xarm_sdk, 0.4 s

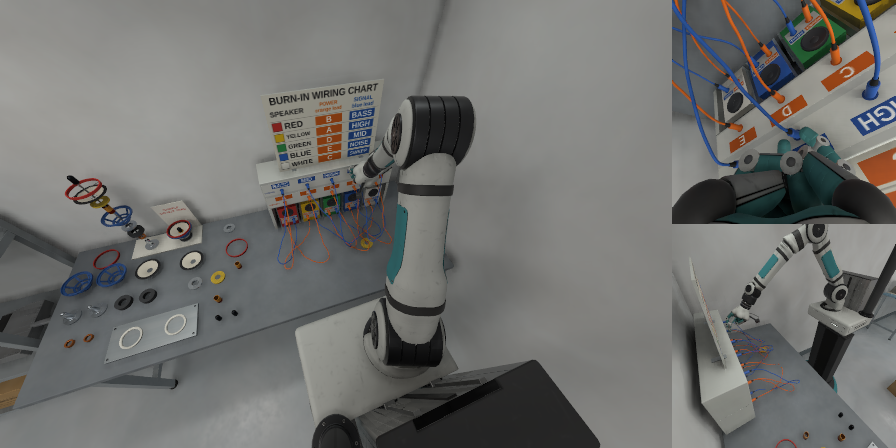R 684 -178 252, 57 0 -82, 82 -3 57, 53, tips 0 46 54, -14 7 63, 17 23 147, -17 23 146, 15 1 66. Base. Camera 13 161 919, 57 -20 -80, -33 -94 0
arm.set_servo_cartesian([684.3, -178.0, 251.6, 145.2, -1.1, 88.8])
arm.set_gripper_position(283)
arm.move_thumb(0.0, 45.5, 53.7)
arm.move_index(-13.5, 7.3, 62.8)
arm.move_middle(16.9, 23.1, 146.6)
arm.move_ring(-16.9, 23.3, 146.5)
arm.move_little(14.6, 1.1, 65.9)
base.move(0.0, 0.0, 0.0)

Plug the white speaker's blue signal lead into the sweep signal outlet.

arm.set_servo_cartesian([651.9, -175.2, 277.9, 145.5, -1.0, 88.8])
arm.set_gripper_position(267)
arm.move_thumb(0.0, 41.2, 67.9)
arm.move_index(5.9, -2.1, 23.6)
arm.move_middle(16.8, 23.1, 146.2)
arm.move_ring(-17.4, 23.4, 146.7)
arm.move_little(-4.7, 4.8, 19.5)
